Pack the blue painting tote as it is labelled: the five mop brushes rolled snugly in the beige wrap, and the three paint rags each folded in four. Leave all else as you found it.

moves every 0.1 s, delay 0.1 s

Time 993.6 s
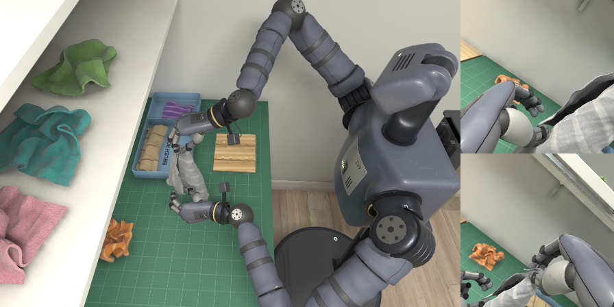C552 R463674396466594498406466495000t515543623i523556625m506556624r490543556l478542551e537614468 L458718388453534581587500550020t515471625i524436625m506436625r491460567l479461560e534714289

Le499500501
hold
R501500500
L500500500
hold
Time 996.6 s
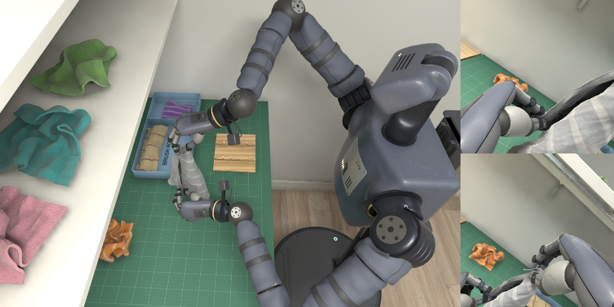C552 R463674396466594498406466495000t515543623i523556625m506556624r490543556l478542551e537614468 L457718389453534581587500550000t515459626i525451625m505450626r490460563l479460557e533715290

Lr500500497l500500498
Lr500500497l500500498
Lr500500497l500500498
Ll500500498
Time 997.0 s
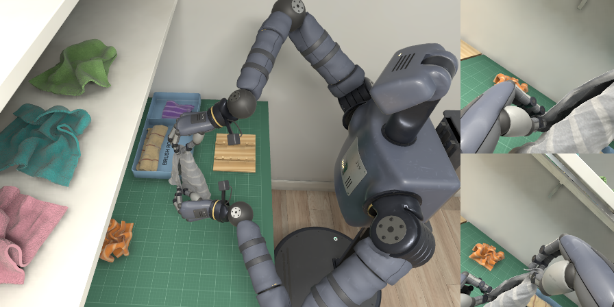C552 R463674396466594498406466495000t515543623i523556625m506556624r490543556l478542551e537614468 L457718389453534581587500550000t515459626i526451625m506450627r491460560l479460554e533715290

Lr499499498l500499498
Ll500499498
Lr500499498
Lr500499499l500499499
hold
Lr500498499
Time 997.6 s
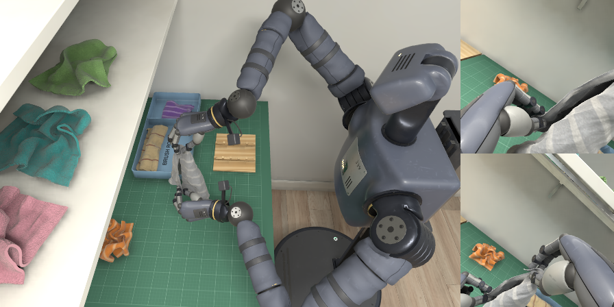C552 R463674396466594498406466495000t515543623i523556625m506556624r490543556l478542551e537614468 L457718389453534581587500550000t515459626i526451625m506450627r490459557l478458551e533715290

R499500503499500500500 L500495495495502500500
R498500507498500500500 L500489488489505500500
R498501510497500500500 L499485485486506500500
R499501511497501500500 L499485485486507499500
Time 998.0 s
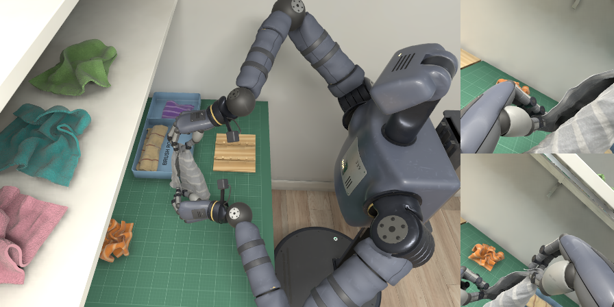C552 R462674398466594496406466495000t515543623i523556625m506556624r490543556l478542551e537615470 L457715386457543579589505546000t515459626i526451625m506450627r490457556l478458551e532711287

R499501511497501500500 L499485486486507499500e491467482
R498502510497500500500 L499485486486507500500e492467484
R498503509497500500500 L499484486485507500500
R498504509497501500500 L499484486485507500500
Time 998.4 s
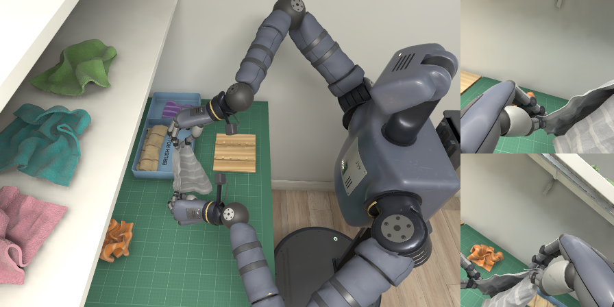C552 R461675402466594492406466498000t515543623i523556625m506556624r490543556l478542551e539617475 L457710379465559573593513535000t515459626i526451625m506450627r490457556l478458551e528697280

R499505509497501500500 L500483488485506500500
R499506508496500500500 L500483489485506501500
R498507508496500500500 L500481491485505502500
R499509508496500500500 L500481492485505503500
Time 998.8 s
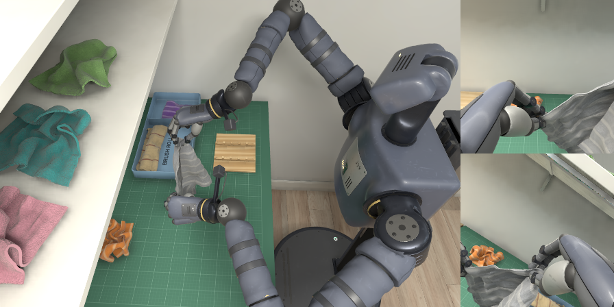C552 R461677405466593487406465500000t515543623i523556625m506556624r490543556l478542551e539620479 L457703373470574560595521522000t515459626i526451625m506450627r490457556l478458551e526685276

R499509508496500500500e501506508 L500481493484505503500e495474499
R499510507497500500500 L500481493484504503500
R499511506497500500500 L500480493485504503500
R499512506496500500500 L500481494485505503500
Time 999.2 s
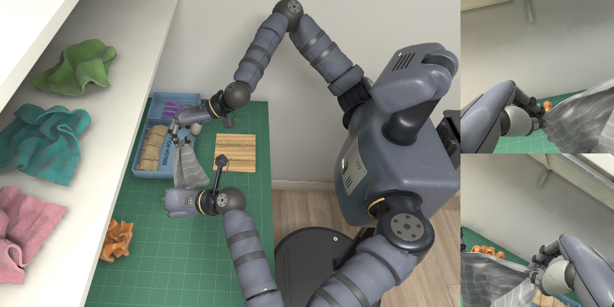C552 R460682408466592483406466502000t515543623i523556625m506556624r490543556l478542551e540623483 L457695370470585544595529510000t515459626i526451625m506450627r490457556l478458551e524675275

R498511507496501500500 L500481494485505503500
R498511507496501500500 L500481494485505503500
R499507505 L500487495490503502500
hold
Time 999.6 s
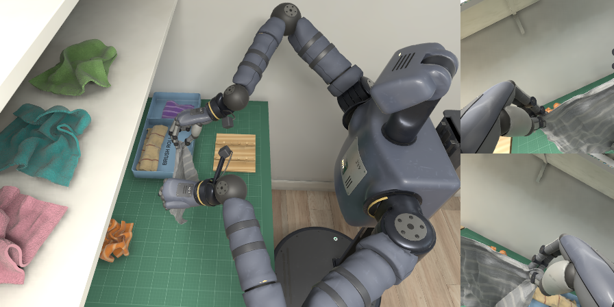C552 R460686411466591477406466505000t516543623i523556625m506556624r490543556l478542551e539628487 L457687367468591527594534496000t515459626i526451625m506450627r490457556l478458551e522667276

Rm499495498 L500499497
hold
R500500502 L500500498
Rt501508497
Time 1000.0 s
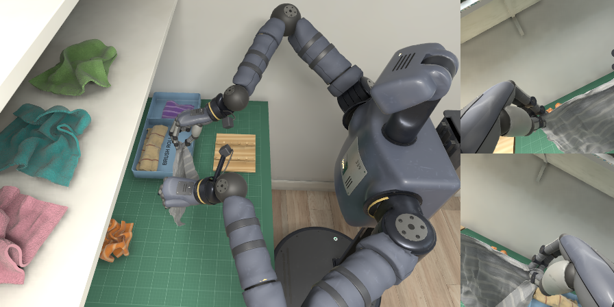C552 R460687410466591477406466504000t516543623i523556625m506556625r490543556l478542551e539629488 L457687366468591526594534495000t515459626i526450626m506450627r490457556l478458551e522665277

hold
hold
hold
hold
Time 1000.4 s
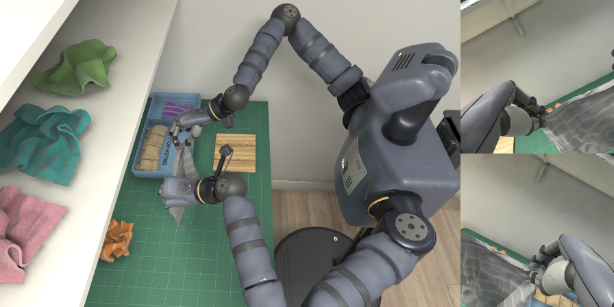C552 R460687411466591477406466504000t516543623i523556625m506556625r490543556l478542551e539629488 L457687367468591526594534495000t515459626i526450626m506450627r490457556l478458551e522665277

hold
hold
hold
hold
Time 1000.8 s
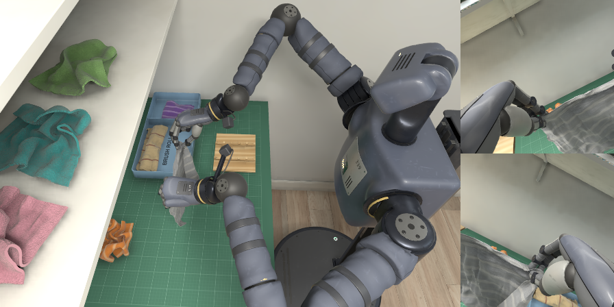C552 R460687411466591477406466504000t516543623i523556625m506556625r490543556l478542551e539629488 L457687367468591526594534495000t515459626i526450626m506450627r490457556l478458551e522665277

hold
hold
hold
hold
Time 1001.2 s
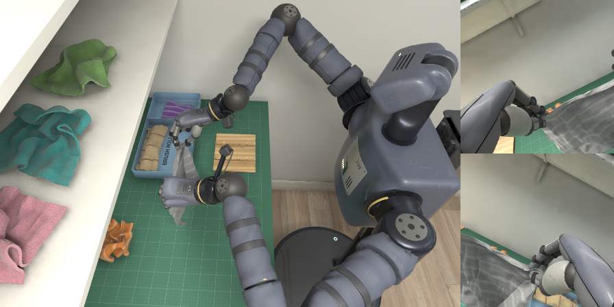C552 R460687411466591477406466504000t516543623i523556625m506556625r490543556l478542551e539629488 L457687367468591526594534495000t515459626i526450626m506450627r490457556l478458551e522665277

hold
hold
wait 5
R500505499498501499500 L499496500500501500500
R500512497495501499500 L499491501500502500500
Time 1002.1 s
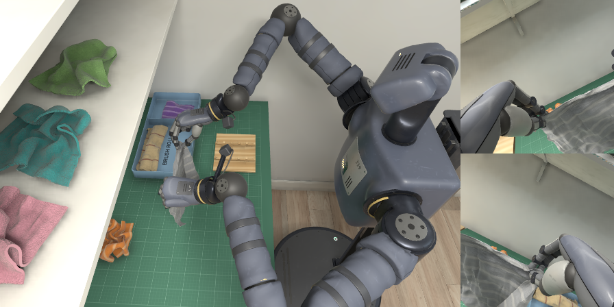C552 R460687411466591477406466504000t516543623i523556625m506556625r490543556l478542551e539629488 L457687367468591526594534495000t515459626i526450626m506450627r490457556l478458551e522665277

R501515496493502498500 L500489503500503500500
R501515495493502498500 L500490504500504500500
R501514494493502498500e495511500 L500490504501504500500e500493500
R502514492493501499500e495510499 L500490504501503500500
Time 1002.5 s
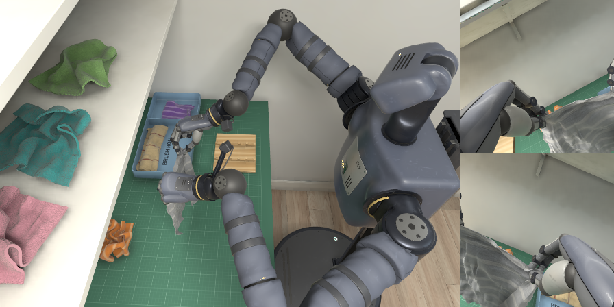C552 R460692408467590470405469509000t515543623i523556625m506556625r490543556l478542551e537635489 L457683368470591527594534491000t515459626i526451625m506450627r490457556l478458551e522664277

R502514492493501499500e494512499 L501490504500503500500
R501514492493501498500e494513500 L501491505500504500500
R501513492493502498500e493516499 L500492505500504500500
R502513491493503499500e493516499 L500493504499503501500
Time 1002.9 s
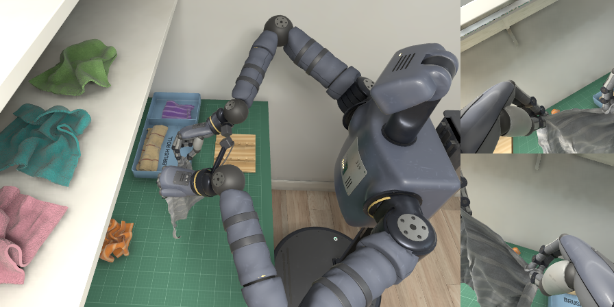C552 R461698405469587461405472514000t515543623i523556625m506555625r490543556l478542551e535640488 L457679370471591529593534486000t515459626i526451625m506450627r490457556l478458551e521661278

R502513490493503500500 L500493504499503501500
R501512490493503500500 L500494504499503500500
R501512490493503499500 L500494504499503500500
R502512490493503499500 L500494504499503500500
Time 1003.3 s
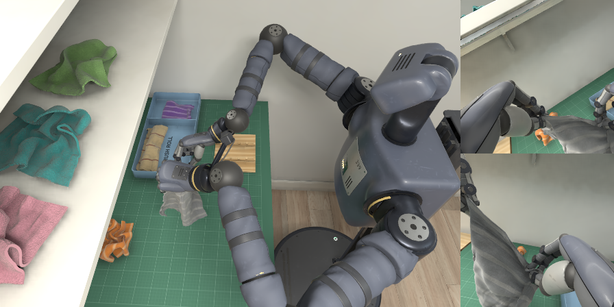C552 R461704400468582453406475521000t515543623i523556625m506556625r490543556l478542551e532647488 L457676372472592529592534481000t515459626i526451625m506450627r490457556l478458551e521659279

R502512490493503499500 L500494504499503500500
R502511490494502499500 L500494504499503501500
R501508494496502499500 L501495502
hold
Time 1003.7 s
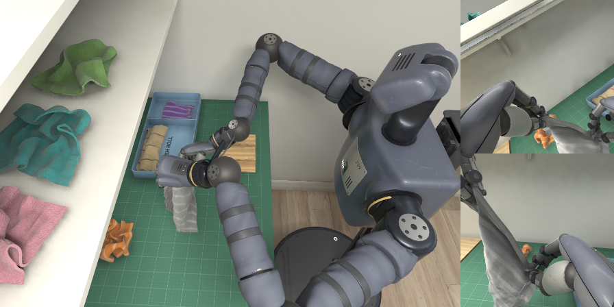C552 R462708395467577446406479527000t515543623i523556625m506556625r490543556l478542551e529654486 L457674374473592528591534476000t515459626i526451625m506450627r490457556l478458551e520658280

hold
R500503501501500500500
hold
hold
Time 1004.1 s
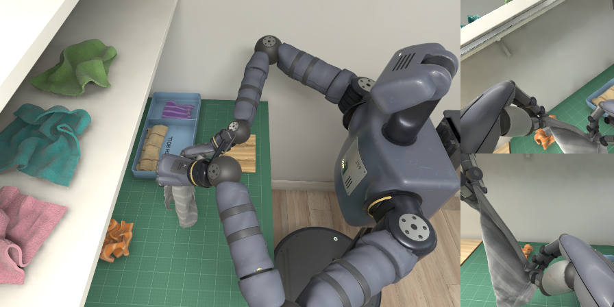C552 R462708395466576445406479528000t515543623i523556625m506556625r490543556l478542551e529655486 L457674374473592528591534476000t515459626i526451625m506450627r490457556l478458551e520658280

hold
hold
R501502502t501507498
Rt500502499i500498499m500498499r500498502l501499502
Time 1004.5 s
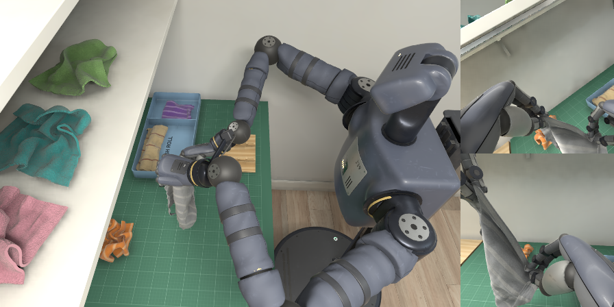C552 R462709395466576445406479528000t515543623i523556625m506556625r490543556l478542551e529655486 L457674374473592528591534476000t515459626i526451625m506450627r490457556l478458551e520658280

R501502502t500495501i500502500m500502500r500499503l501497504
R501502502500501500500t500490502i500505501m500505501r500499506l501498507
R501502502t500488502i500508501m500507501r500499505
Rt500492501l500499504
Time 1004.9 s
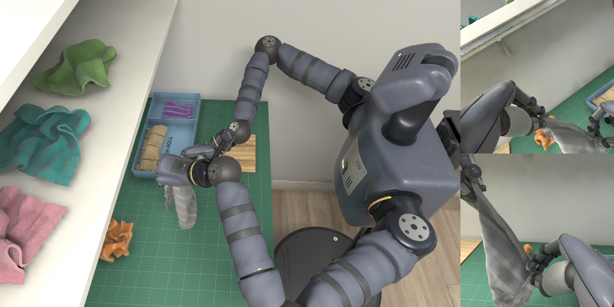C552 R462709395466576445407479529004t515539623i523557625m506558625r490542559l479540555e529655486 L457673374472592528591535476000t515459626i526451625m506450627r490457556l478458551e520658280

Rt500494500i500506500m500506500r500500502l500500502
R502499502499501500500m500503500r500500502
R506499507495502500500r500500502l500500501
R510500512492503500500m500501500r500500502e511506515
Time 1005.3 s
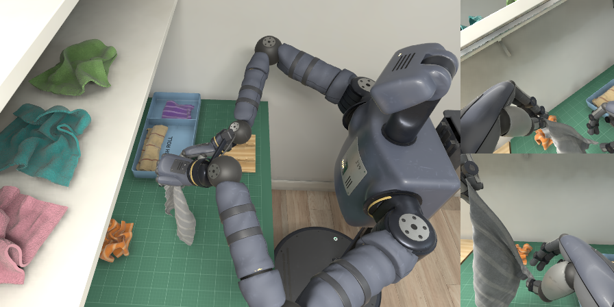C552 R462709396465576445407479530020t515529624i523565625m506565626r490541563l479539559e529656487 L457673373473592528591534476000t515459626i526451625m506450627r490457556l478458551e520658280

R512500515491504501500t500499500r500500502e513510516
R513499515491504501500r500499501
R513500514491504500500r500499501
R512499514492504500500t500499500
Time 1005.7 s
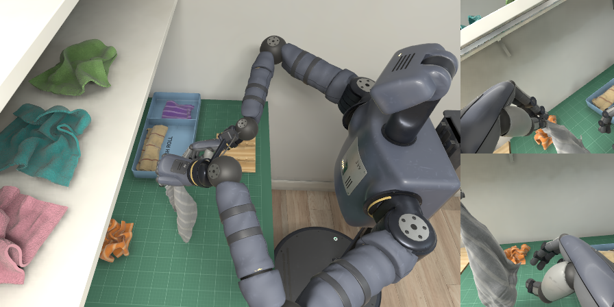C552 R467709401461568438409483537022t515528624i523566625m506566626r490541566l478539559e535660494 L458674374473592528591534476000t515459626i526451625m506450627r490457556l478458551e520658280

R512500514492504501500
R512501514491504501500
R512504513489505501500
R512509511487506501500e518528512
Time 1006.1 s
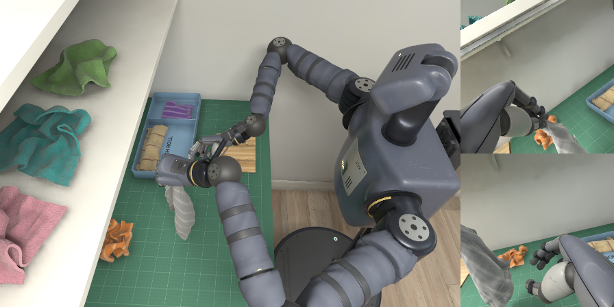C552 R472708407457560432412487545023t515528624i523566625m506566626r490540566l478539559e542665501 L457673374473592528591534476000t515459626i526451625m506450627r490457556l478458551e520658280

R511513509486507502500e517535508
R510516507486508502500e516538505
R509517505487507502500e515537502
R508516504488507502500e514533500
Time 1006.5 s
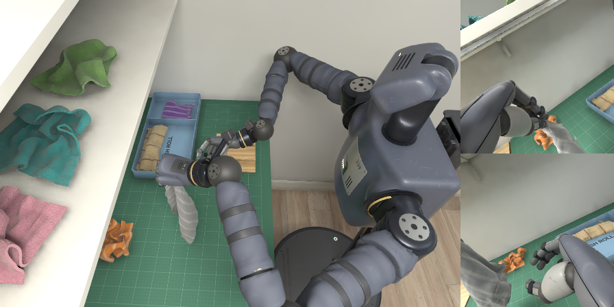C552 R477713411448544427417495556023t515527624i523566625m506566626r490540566l478539559e549679505 L458674374473592528591534476000t515459626i526451625m506450627r490457556l478458551e520658280

R505510502492504502500
hold
hold
hold
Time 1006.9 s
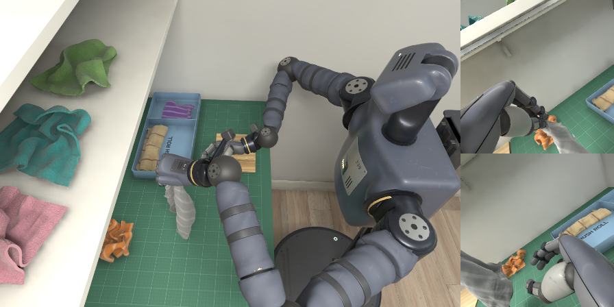C552 R479717412443534425421500561023t515527624i523566625m506566626r490540566l478539559e553688505 L458673374473592528591534476000t515459626i526451625m506450627r490457556l478458551e520658280

hold
hold
hold
hold
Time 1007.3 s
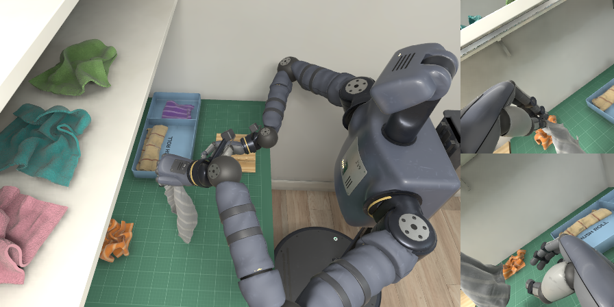C552 R478717412443534426421500561023t515527624i523566625m506566626r490540566l478539559e553688505 L457674374473592528591534476000t515459626i526451625m506450627r490457556l478458551e520658280

hold
hold
hold
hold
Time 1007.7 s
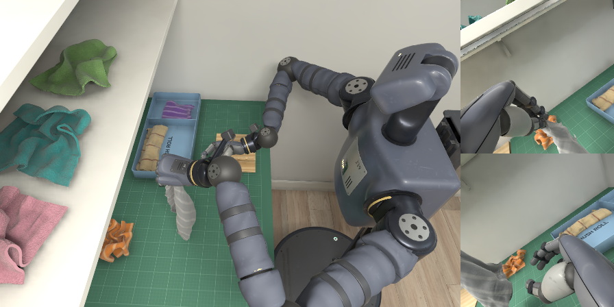C552 R478717412443534426421500561023t515527624i523566625m506566626r490540566l478539559e553688505 L457674374473592528591534476000t515459626i526451625m506450627r490457556l478458551e520658280

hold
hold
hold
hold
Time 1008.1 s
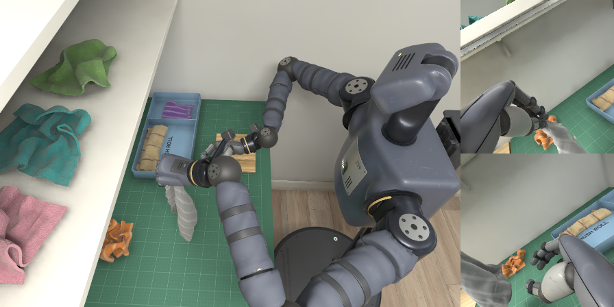C552 R478717412443534425421500561023t515527624i523566625m506566626r490540566l478539559e553688505 L457674374473592528591534476000t515459626i526451625m506450627r490457556l478458551e520658280

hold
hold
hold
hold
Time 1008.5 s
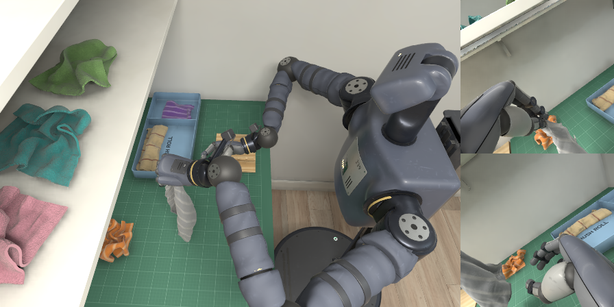C552 R478717412443534425421500561023t515527624i523566625m506566626r490540566l478539559e553688505 L457673374473592528591534476000t515459626i526451625m506450627r490457556l478458551e520658280

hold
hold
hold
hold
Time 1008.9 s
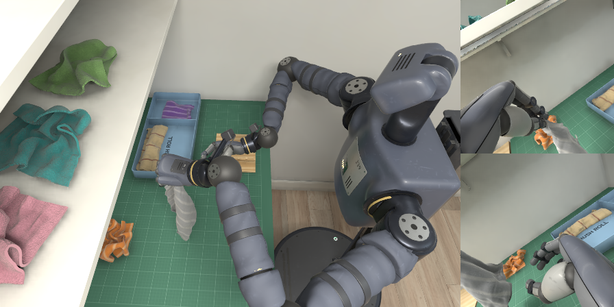C552 R478717412443534425421500561023t515527624i523566625m506566626r490540566l478539559e553688505 L457674374473592528591534476000t515459626i526451625m506450627r490457556l478458551e520658280

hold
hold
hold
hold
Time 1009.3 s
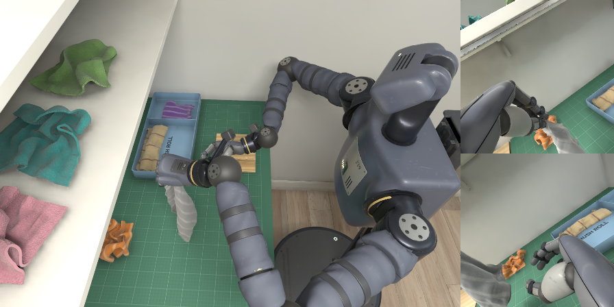C552 R478717412443534426421500561023t515527624i523566625m506566626r490540566l478539559e553688505 L457674374473592528591534476000t515459626i526451625m506450627r490457556l478458551e520658280

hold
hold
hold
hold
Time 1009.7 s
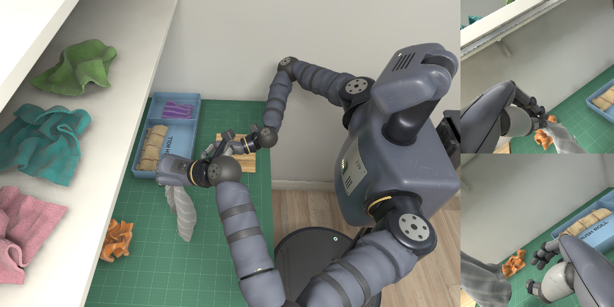C552 R478717412443534426421500561023t515527624i523566625m506566626r490540566l478539559e553688505 L457674374473592528591534476000t515459626i526451625m506450627r490457556l478458551e520658280

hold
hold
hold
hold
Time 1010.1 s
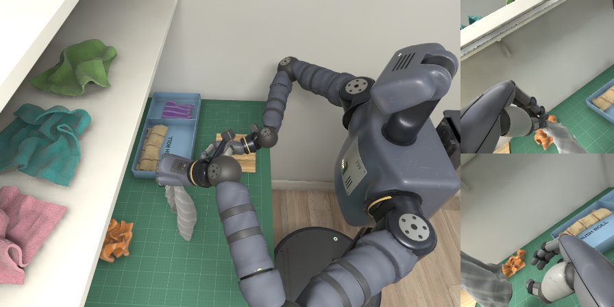C552 R478717412443534426421500561023t515527624i523566625m506566626r490540566l478539559e553688505 L457674374473592528591534476000t515459626i526451625m506450627r490457556l478458551e520658280

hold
R496500499500496500500e504502502 L500500500500504500500
R492499498500492500500e508503504 L500500500500508500500
R491499499500490500500e508501504 L499500499500510500500
R491499498500490500500e507501504 L499499499500510500500
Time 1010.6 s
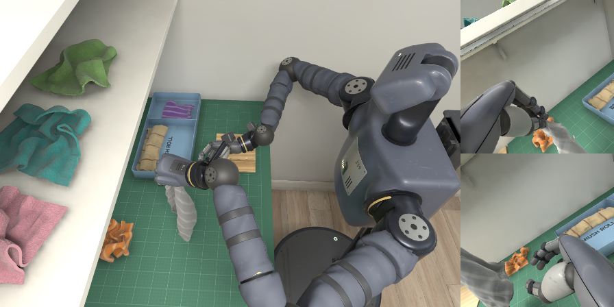C552 R476717411449534421416500555023t515527624i523566625m506566626r490540566l478539559e555689505 L458673374475592530589534469000t514459626i526452625m506450627r490457556l478458551e521658279

R491498498500490500500e505502502 L500500499500510500500
R491498498500490500500e504502502 L500500500501509500500
R490498498500490500500e502502501 L499500500501509499500
R490499498500490500500e500501500 L499499499500510500500
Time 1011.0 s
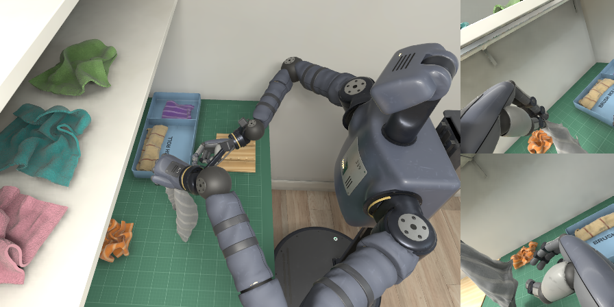C552 R473716410461535414409500541023t515527624i523566625m506566626r490540566l478539559e557689507 L457674374480592534583534457000t514459626i526452625m506450627r490457556l478458551e522660277

R491499498500490500500e498499499 L499500499500510500500
R491499497500490500500e495497498 L500500499500510500500
R491498497500489500500 L500500500500509500500
R490498498500489500500 L500500500500509500500
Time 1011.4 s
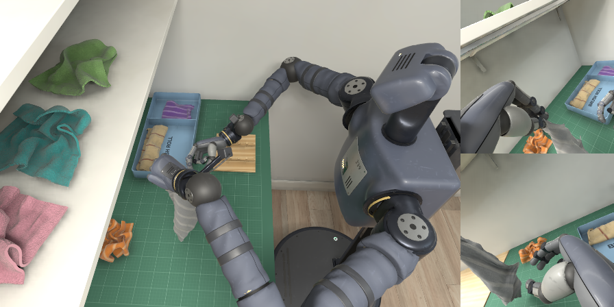C552 R469716409475534409404500527023t515527624i523566625m506566626r490540566l478539559e556689506 L457673373485592536576534445000t514459626i525452625m506450627r490457556l478458551e522661276

R490499498500490500500 L500500500500510500500
R490499498500490500500 L499500500500510500500
R491499497500490500500 L499500500500510500500
R491498497500490500500 L500500500500510500500
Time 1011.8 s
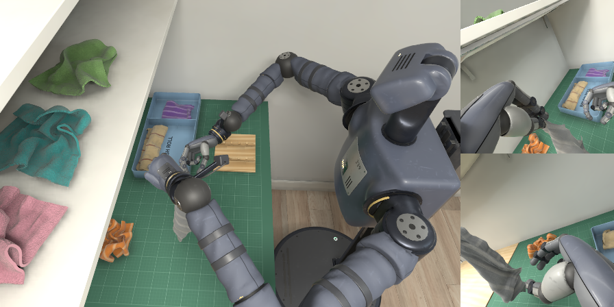C552 R465715407490534407401500511023t515527624i523566625m506566626r490540566l478539559e550683505 L457673374491592538567534434000t514459626i525452625m506449627r490457556l478458551e522662277

R490499497500490500500 L500499500500509500500
R490499498500490500500 L500500500500509500500
R491499498500490500500 L499500499500510500500
R490498497501490500500 L499500499500510500500
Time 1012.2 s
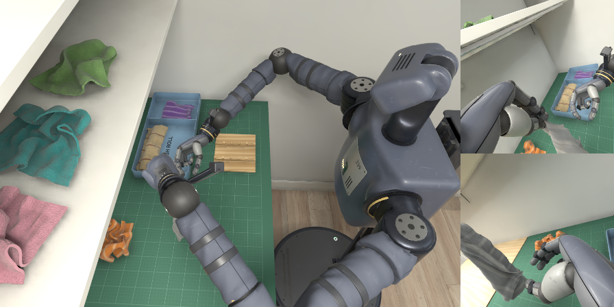C552 R462715406504534406400500496023t515527624i523566625m506566626r490540566l478539559e543676501 L457674374496592539557534425000t514459626i525452625m506449627r490457556l478458551e520665279

R490498497501490500500 L500500500500509500500
R491499497500490500500 L500500500500509500500
R491499497500490500500 L499500500500510500500
R491499497500491500500 L499500501500509500500
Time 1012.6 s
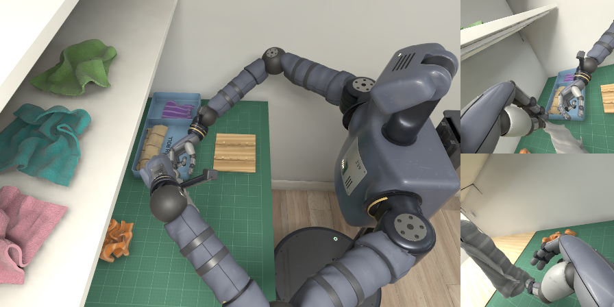C552 R458714405519534408402500480023t515527624i523566625m506566626r490540566l478539559e536672495 L457673373502592539546534418000t513459626i525452625m506449627r490457556l478458551e519667282

R494499498500495500500 L500500500500505500500
R499499499500498500500 L500499500500502500500
R501499500
hold
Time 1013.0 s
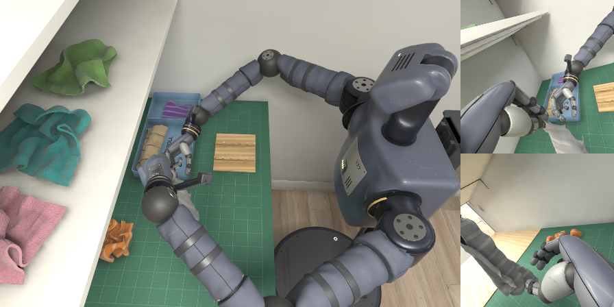C552 R457714404525534409404500473023t515527624i523566625m506566626r490540566l478539559e532671491 L457674374504592539540534415000t513459626i525452625m506449627r490457556l478458551e517668284

hold
hold
hold
hold
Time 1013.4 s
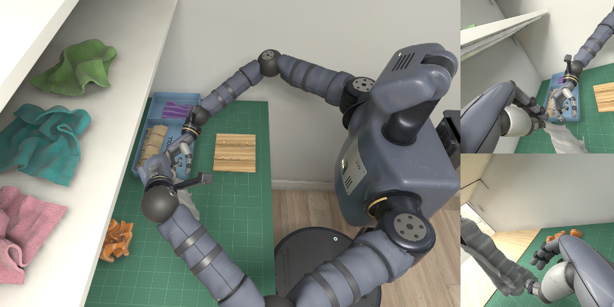C552 R456714404525534409404500473023t515527624i523566625m506566626r490540566l478539559e532671491 L457674374504592539540534415000t513459626i525452625m506449627r490457556l478458551e517667285

hold
hold
hold
hold
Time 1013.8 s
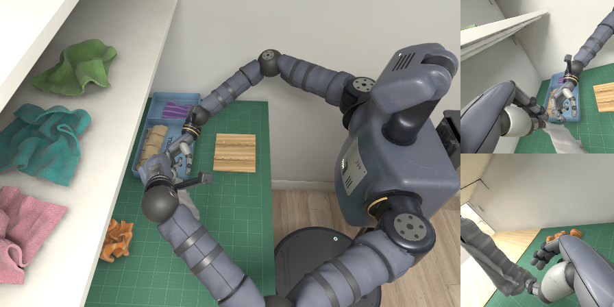C552 R457714405525534409404500474023t515527624i523566625m506566626r490540566l478539559e532671491 L457673374504592539540534415000t513459626i525452625m506449627r490457556l478458551e517667285

hold
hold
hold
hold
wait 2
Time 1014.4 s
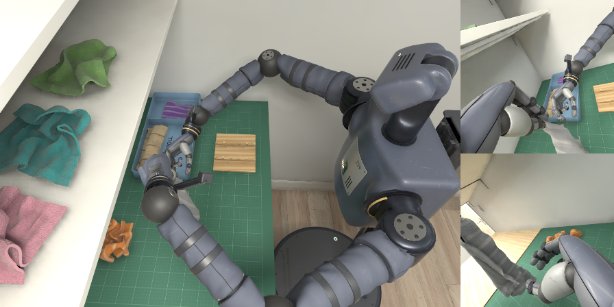C552 R457714405525534409404500474023t515527624i523566625m506566626r490540566l478539559e532671491 L457673374504592539540534415000t513459626i525452625m506449627r490457556l478458551e517667285

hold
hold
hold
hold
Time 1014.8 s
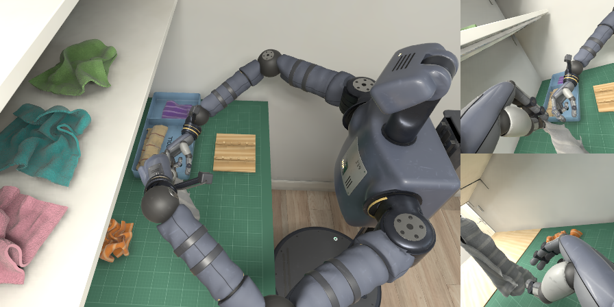C552 R457714405525534409404500474023t515527624i523566625m506566626r490540566l478539559e532671491 L457673374504592539540534415000t513459626i525452625m506449627r490457556l478458551e517667285

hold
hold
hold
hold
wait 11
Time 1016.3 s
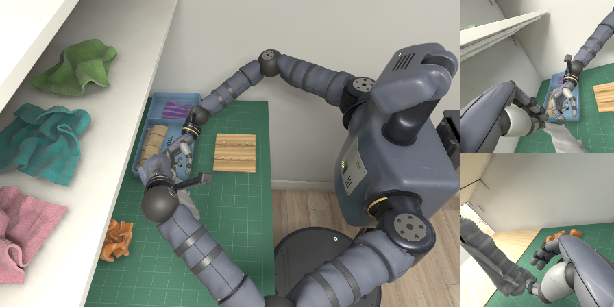C552 R457714405525534409404500474023t515527624i523566625m506566626r490540566l478539559e532671491 L457673374504592539540534415000t513459626i525452625m506449627r490457556l478458551e517667285

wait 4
R502501496501501500500
R504501492502502501500
R505501490503502501500
R505501490503502501500
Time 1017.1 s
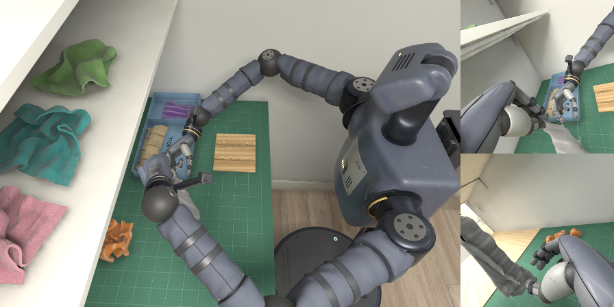C552 R457714403523536410403500475023t515527624i523566625m506566626r490540566l478539559e532671491 L457674374504592539540534415000t513459626i525452625m506449627r490457556l478458551e517667285

R505502490503502500500
R505502491503502500500
R505501491503502501500
R505501491503502501500t500501500m500499500
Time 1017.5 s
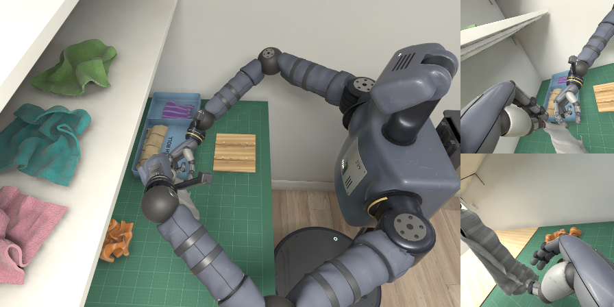C552 R459715399520540411402501478023t515527624i523566625m506566626r490540566l478539559e532669491 L457673374504592539540534415000t513459626i525452625m506449627r490457556l478458551e517667285

R505501491503502501500
R505501490502502501500
R504502490502502500500
R503502491502501500500
